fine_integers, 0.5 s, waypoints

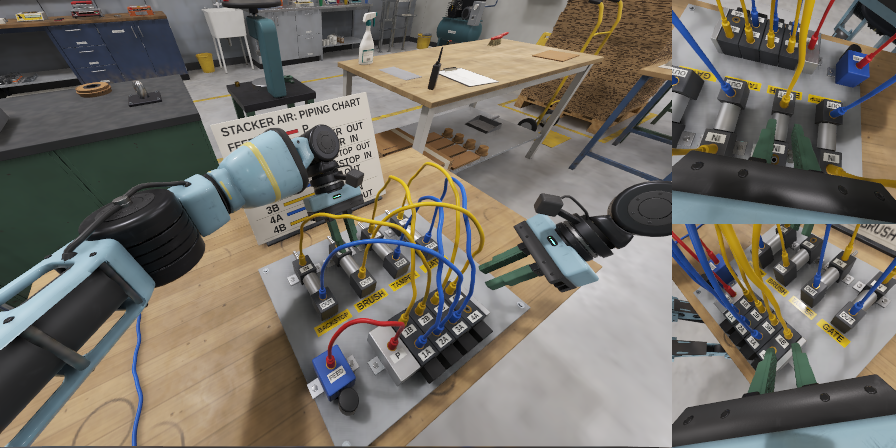R 435 -280 115, 3 61 -79, 100 -4 0, 22. L 528 -25 90, -52 -30 -80, -50 87 0, 22. Base. Head 0 46. Camera 198 0 495, 69 0 -72, 0 -100 0
43533,-28025,11466,-18876,-18133,-6392,2246,52843,-2492,9025,6443,-24229,2233,2248,0,0,0,4,8037

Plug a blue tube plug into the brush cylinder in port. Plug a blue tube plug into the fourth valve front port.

39065,-29085,20941,-22718,-17598,-4386,2246,56429,985,8568,6253,-26926,1254,2248,-2,3,-1,1,8040
